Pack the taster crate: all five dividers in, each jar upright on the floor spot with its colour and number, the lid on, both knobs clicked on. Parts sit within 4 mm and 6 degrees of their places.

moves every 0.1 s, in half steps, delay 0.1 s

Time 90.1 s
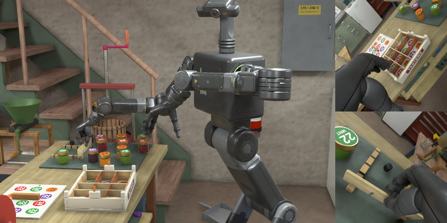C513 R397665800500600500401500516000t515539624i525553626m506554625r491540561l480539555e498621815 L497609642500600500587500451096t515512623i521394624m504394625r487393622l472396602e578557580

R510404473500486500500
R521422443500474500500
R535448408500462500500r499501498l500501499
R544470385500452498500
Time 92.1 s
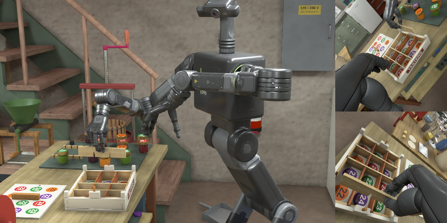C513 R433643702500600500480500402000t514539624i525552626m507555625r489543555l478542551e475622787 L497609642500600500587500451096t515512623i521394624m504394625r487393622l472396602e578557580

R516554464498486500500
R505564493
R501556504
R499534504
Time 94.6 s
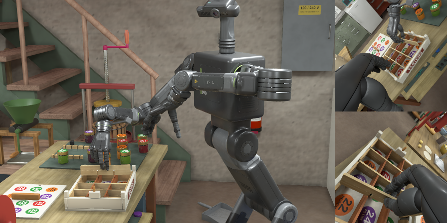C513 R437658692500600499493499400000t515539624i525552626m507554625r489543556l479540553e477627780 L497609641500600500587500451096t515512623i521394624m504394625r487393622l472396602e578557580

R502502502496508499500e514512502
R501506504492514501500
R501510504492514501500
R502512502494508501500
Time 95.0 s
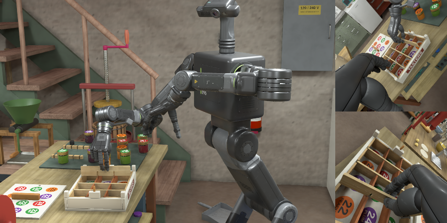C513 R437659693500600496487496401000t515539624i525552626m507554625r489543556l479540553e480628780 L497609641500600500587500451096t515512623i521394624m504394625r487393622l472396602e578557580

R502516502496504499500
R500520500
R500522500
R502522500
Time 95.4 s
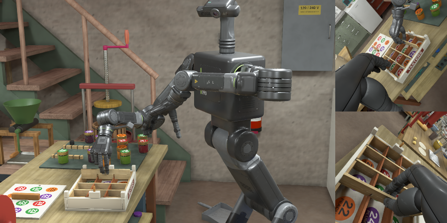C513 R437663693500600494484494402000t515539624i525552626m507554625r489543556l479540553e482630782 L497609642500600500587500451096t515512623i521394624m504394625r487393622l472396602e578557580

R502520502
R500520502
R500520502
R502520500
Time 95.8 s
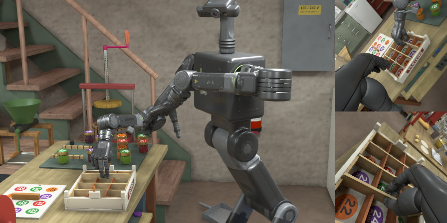C513 R437667693500600494484494401000t515539624i525553626m507554625r489543556l479540553e483631781 L497609642500600500587500451096t515512623i521394624m504394625r487393622l472396602e578557580

R502516500
R502510502
R500504502
hold
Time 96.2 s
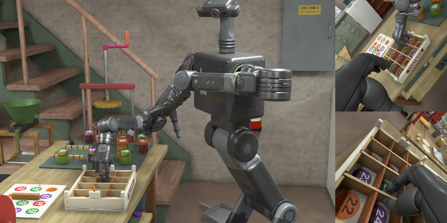C513 R437670693500600494484494401000t515539624i525552626m507554625r489543556l479540553e484632781 L497609641500600500587500451096t515512623i521394624m504394625r487393622l472396602e578557580

hold
R500498502t502509497i498495498m500496498l500499501
Rt500501500i500499500m500499500l500500501
R500496502t500499500i500501500m500501500l500501500
R502492500t500498500i500501500m500502500l500501500
R502480502t500498499i500502499m500502499
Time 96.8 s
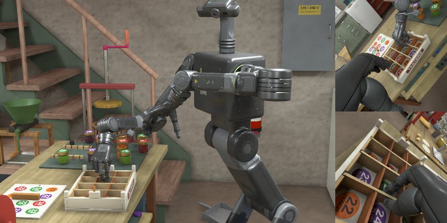C513 R437670693500600494484494401003t515537625i525553627m507556626r489543556l478540553e484632781 L497609642500600500587500451096t515512623i521394624m504394625r487393622l472396602e578557580

R502460502t500498500i501507501m500503500
R500434502t501492500i500515499m500508500r500500503l501499502
R501410504t501487500i501521497m499513500r501498506l501499504
R502388514t500483500i499519498m499516500r501496505
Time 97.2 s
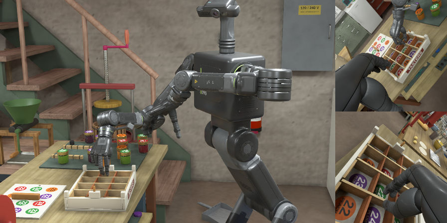C513 R437661693500600494484494401014t515532625i524560627m507561625r489543557l478540554e482630782 L497609641500600500587500451096t515512623i521394624m504394625r487393622l472396602e578557580

R505382531502502500500t500482500i499517499m499518500r500499504l501500504
R510394564502504500500t500482500i499515501m500518500r500501503l501500502
R513418597502504498500t500488500i500511500r500501503
R520446620502504498500r500500502l500500501
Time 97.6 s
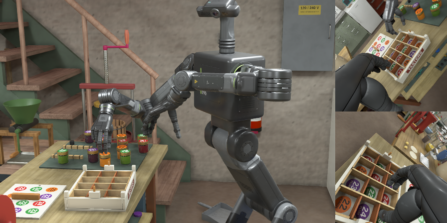C513 R438639702499600495482495402057t515511625i524583626m506583625r490542563l479539558e477623787 L497610641500600500587500451096t515512623i521394624m504394625r487393622l472396602e578557580

R522468631502506498500l500500501e543466610
R526486634504506499500r500499501e561462613
R527498636504504499500e575454615
R528510630504504499500r500499501e587462601
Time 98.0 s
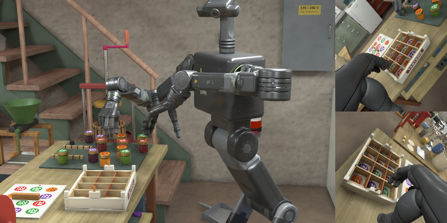C513 R443633728499600497478497402065t515507625i524587625m506587625r490541565l479539559e485616809 L497609642500600500587500451096t515512623i521394624m504394625r487393622l472396602e578557580

R529524624502504498500r500499501e599484576
R529546612504504499500e603506551
R525566597504504499500r500500501
R517580570504504499500
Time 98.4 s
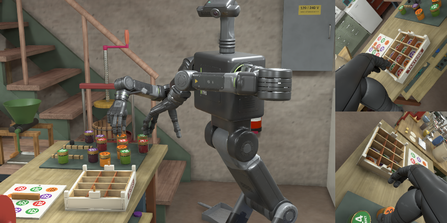C513 R449639752500600498476498403065t515507625i524587625m506587625r490540566l479539559e504612825 L497609642500600500587500451096t515512623i521394624m504394625r487393622l472396602e578557580

R509580544
R505568521502502500500
R501552508502502500500
R500530502
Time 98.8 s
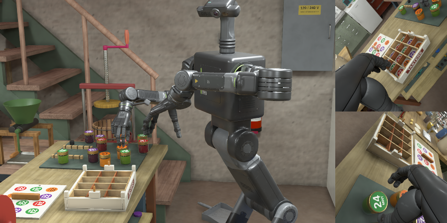C513 R451654761500600499474499404065t515507625i524587625m506587625r490540566l479539559e517617826 L497609642500600500587500451096t515512623i521394624m504394625r487393622l472396602e578557580

hold
hold
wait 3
R499500496
hold
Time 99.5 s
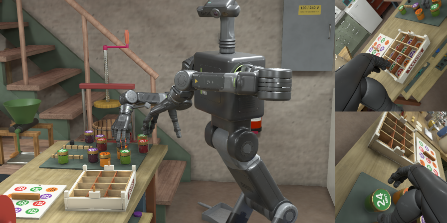C513 R451656761500600500473500404065t515507625i524587625m506587625r490540566l479539559e518618826 L497609642500600500587500451096t515512623i521394624m504394625r487393622l472396602e578557580

hold
hold
R500510498
R500522498
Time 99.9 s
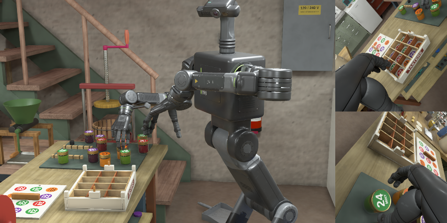C513 R450657761500600500473500404065t515507625i524587625m506587625r490540566l479539559e518618826 L497609642500600500587500451096t515512623i521394624m504394625r487393622l472396602e578557580

R500532498
R500534498
R500528498
R500518500
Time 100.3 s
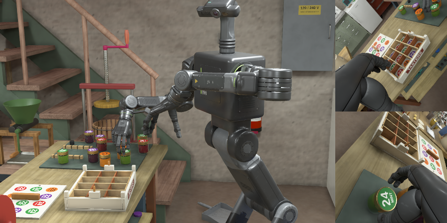C513 R451663760500600500473500404065t515507625i524587625m506587625r490540566l479539559e519619825 L497609642500600500587500451096t515512623i521394624m504394625r487393622l472396602e578557580

hold
hold
hold
Rt500505500i500495500m500495500
hold
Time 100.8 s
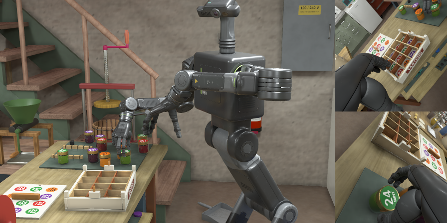C513 R451665760500600500473500404065t515507625i524587625m506587625r490540566l479539559e520620824 L497609642500600500587500451096t515512623i521394624m504394625r487393622l472396602e578557580

Ri500495500m500495500
R500500498t500504500i500495500m500495500
Rt500504500i500495500m500495500
Rt500504500i500495500m500495500
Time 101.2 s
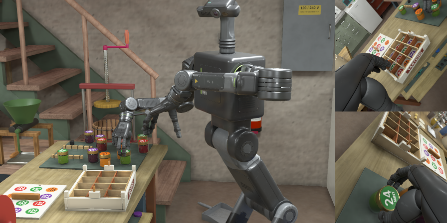C513 R451665760500600500473500404053t515512625i524580625m506580625r490540566l479539559e520620824 L497609642500600500587500451096t515512623i521394624m504394625r487393622l472396602e578557580

Rt500504500i500495500m500495500
Rt500499500i500495500m500495500
Rt500504500i499498500m500498500
Rt501515498i499494499m500495498r500500498l500500498
Rt502526495i499491498m500491497r500500497l501500497
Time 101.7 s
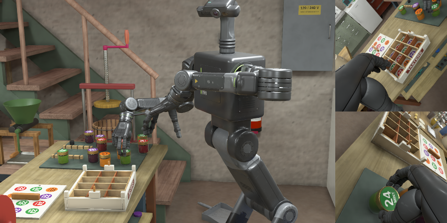C513 R451665760500600500473500404048t515513625i524575625m506575625r490540566l479539559e520620824 L497609642500600500587500451096t515512623i521394624m504394625r487393622l472396602e578557580

Rt502528494i499489498m500490497
R498488500t502528494i499486498m500487497r500500497l501501497
R498470500r500500497
R498446498i498485497m499486496l500500498
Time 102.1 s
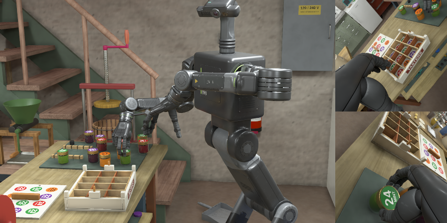C513 R451665760500600500473500404045t515516624i524576625m506576625r490540563l479539556e520620824 L497609642500600500587500451096t515512623i521394624m504394625r487393622l472396602e578557580

R501422496500504500500i498486497r500500497l500500498
R497410477500510500500
R491408444500518500500r500501497l500501498
R486424409500524500500e424496478
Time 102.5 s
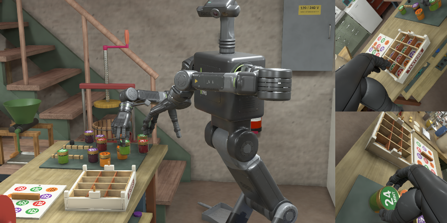C513 R450651759500600500470500405044t515516625i524575626m506575625r490540560l479540554e516616826 L497609642500600500587500451096t515512623i521394624m504394625r487393622l472396602e578557580

R482448384500530500500e410514454
R480470371500532500500r499501498l500501498e409534425
R478484367498534500500e413550397
R480492367498534500500e426556377
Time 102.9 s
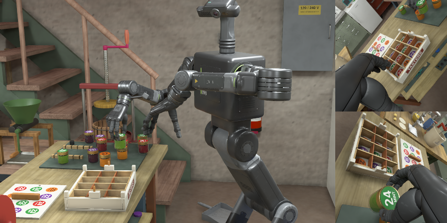C513 R447639737500600501452501412044t515516625i524575626m506575625r490541557l479541552e499618818 L497609642500600500587500451096t515512623i521394624m504394625r487393622l472396602e578557580

R481496365498536500500r500502499e435554360
R481494363500536502500
R481496365500536502500
R481496365500536502500
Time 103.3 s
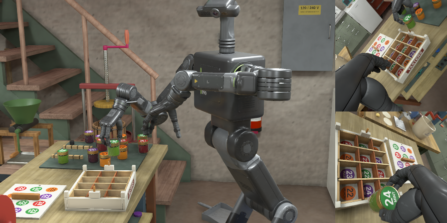C513 R443639710500600501432501427044t515516625i524575626m506575625r490543556l478541551e485629790 L497609642500600500587500451096t515512623i521394624m504394625r487393622l472396602e578557580

R480498369498536500500
R482498370498534500500
R482498370500534502500e482478368
R484500372500532502500e467454386
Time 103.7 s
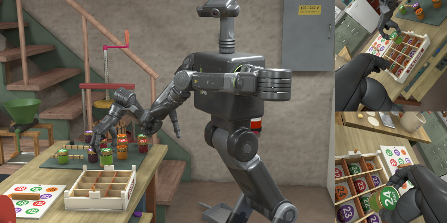C513 R438639683501600500416501446044t515516625i524575626m506575625r490543556l478541551e479630760 L497609641500600500587500451096t515512623i521394624m504394625r487393622l472396602e578557580

R482502380500528502500e469444398
R483512400498522500500e490458411
R487524425498518500500
R493536456498512500500
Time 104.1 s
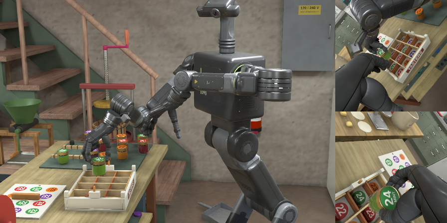C513 R435639657499600501407500463044t515516625i524575626m506575625r490543556l478541551e474621738 L497609641500600500587500451096t515512623i521394624m504394625r487393622l472396602e578557580

R497540483
R500532500t501527493m501487496
R499516506
hold
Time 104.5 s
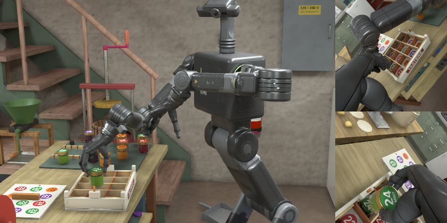C513 R434647651500600501405500469044t515516624i524575626m506575625r490543556l478541551e477621733 L497609641500600500587500451096t515512623i521394624m504394625r487393622l472396602e578557580

hold
hold
hold
hold
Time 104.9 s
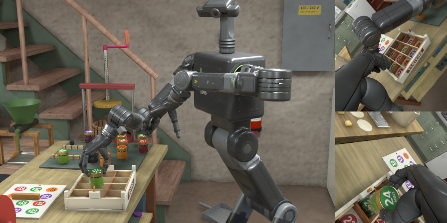C513 R434648651500600500405500468044t515516624i524575626m507575625r490543556l478541551e477621733 L497609641500600500587500451096t515512623i521394624m504394625r487393622l472396602e578557580

R503496507
hold
hold
hold
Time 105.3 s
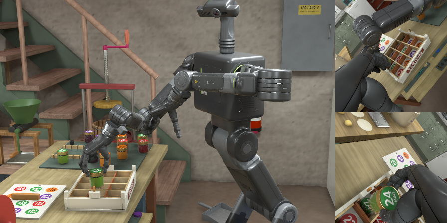C513 R434647652500600500405500468044t515516624i524575626m507575625r490543556l478541551e477622733 L497609641500600500587500451096t515512623i521394624m504394625r487393622l472396602e578557580

R500512502
R500528502
R500548502
R500558502
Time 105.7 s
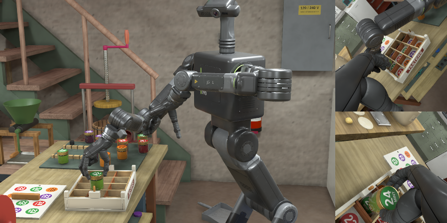C513 R434652652500600500405500468044t515516624i524575625m507575625r490543556l478541551e478623734 L497609641500600500587500451096t515512623i521394624m504394625r487393622l472396602e578557580

R500558502
R502550502
R502532502
R502518502t503527494m499487496
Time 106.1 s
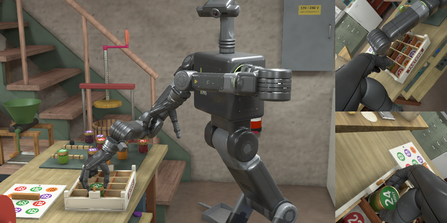C513 R434663652500600500405500468044t515516624i524575626m507575625r490543556l478541551e481626734 L497609641500600500587500451096t515512623i521394624m504394625r487393622l472396602e578557580

R500504502
hold
hold
Rt501514498i499493499m500494499
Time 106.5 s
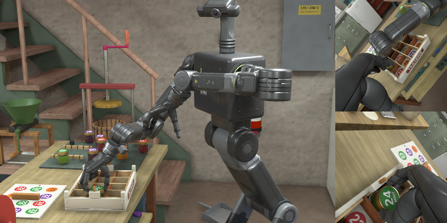C513 R434665651500600500405500468044t515516624i524575625m506575625r490543556l478541551e481627735 L497609641500600500587500451096t515512623i521394624m504394625r487393622l472396602e578557580

R500498502t499500500i501500500m500500501
R500496502t500499500i500501500m500501500
R502492502t500499500i500502500m500502500
R502478502t500499500i499502500m500502500
R502460502t500498500i500503500m500503500e486488500
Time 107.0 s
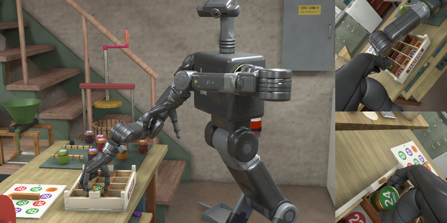C513 R434665651500600500405500468049t515513624i525576626m506576625r490543556l478541551e481626735 L497609641500600500587500451096t515512623i521394624m504394625r487393622l472396602e578557580

R501430504500498500500t500493500i500508500m500508500r500498504l500499503
R500408510500494500500i500509500m500509500
R499390530500486500500t500496500r500498507l501498506
R499388559500478500500l500499503
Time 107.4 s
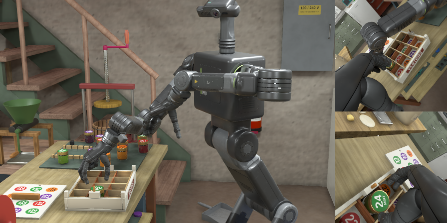C513 R434652652499600500406500467061t515508624i524583626m506584626r490541559l478541553e478623735 L497609641500600500587500451096t515512623i521394624m504394625r487393622l472396602e578557580

R494402590500474500500e453478582
R494426616500472498500r500500502l500500502e457482609
R493448635500470498500r500500502e470490627
R494466641500468498500r500500502
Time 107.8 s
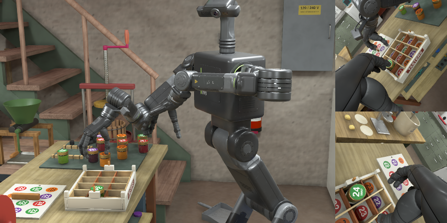C513 R433633668499600500413499451065t515507624i524586626m506587626r490541563l478539556e469619750 L497609641500600500587500451096t515512623i521394624m504394625r487393622l472396602e578557580

R494480643500466498500r500500502l501500502
R494488641500466498500
R494496643502466500500
R494500643500466500500
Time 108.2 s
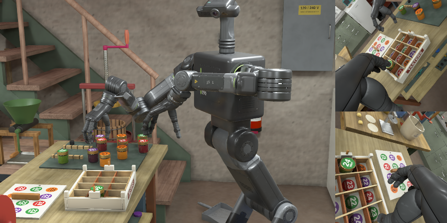C513 R431628696500600500426500432065t515507624i524586626m506587626r490541566l479539559e469618778 L497609641500600500587500451096t515512623i521394624m504394625r487393622l472396602e578557580

R494502643500466498500
R494508641500468498500
R492522639500468500500
R494540629500470500500e568456598
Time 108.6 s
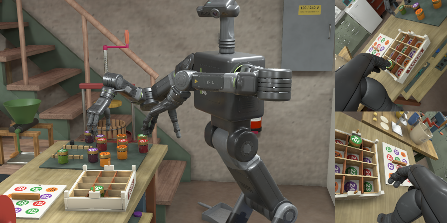C513 R430629725500600500444500417065t515507624i524586626m506587626r490541566l479539559e479611807 L497609642500600500587500451096t515512623i521394624m504394625r487393622l472396602e578557580

R495562611500472498500e560472568
R496582590502472498500e550490542
R497588560502478500500
R498584536502482500500
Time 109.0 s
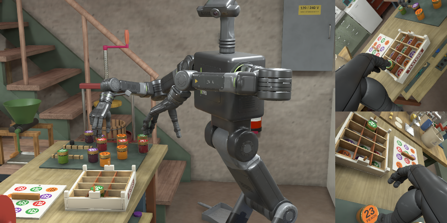C513 R429640749500600500463500407065t515507624i524586626m506587626r490541566l479539559e491605823 L497609642500600500587500451096t515512623i521394624m504394625r487393622l472396602e578557580

R502568514500486500500
R501552504500490500500
R500528500
R500508500
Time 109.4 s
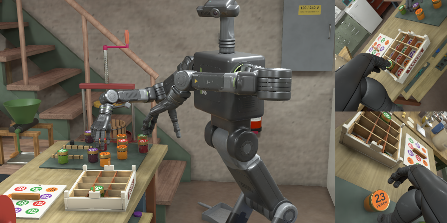C513 R428655754500600499472500404065t515507624i524586626m506587626r490541566l479539559e495609822 L497609642500600500587500451096t515512623i521394624m504394625r487393622l472396602e578557580

hold
hold
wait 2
R501498496
hold
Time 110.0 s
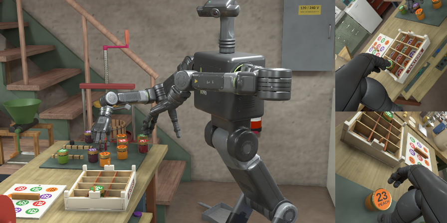C513 R428656754500600500473500404065t515507624i524586626m506587626r490541566l479539559e495610822 L497609642500600500587500451096t515512623i521394624m504394625r487393622l472396602e578557580

hold
hold
R501510496
R501522494
R501532496
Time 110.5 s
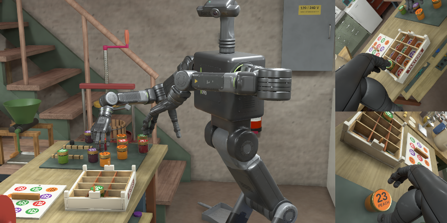C513 R428657753500600500473500404065t515507624i524586626m506587626r490541566l479539559e495610821 L497609642500600500587500451096t515512623i521394624m504394625r487393622l472396602e578557580

R500534498
R500528500
R500518498
R500508500
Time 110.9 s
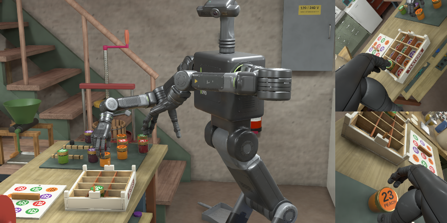C513 R428664753500600500473500404065t515507624i524586626m506587626r490541566l479539559e495613820 L497609642500600500587500451096t515512623i521394624m504394625r487393622l472396602e578557580

hold
hold
hold
Rt500505500i500495500m500495500
hold
